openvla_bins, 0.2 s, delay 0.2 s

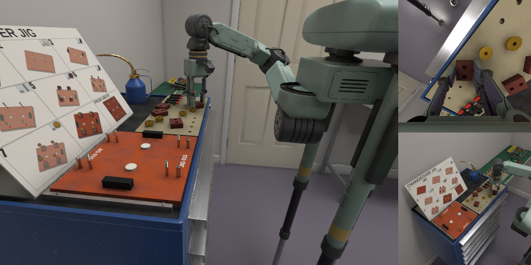R -8 -117 770, -3 91 42, -84 21 -49, 35. Base. Camera 260, 3 -90 -43

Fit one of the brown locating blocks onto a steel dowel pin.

128 120 124 128 128 128 55 128 128 128
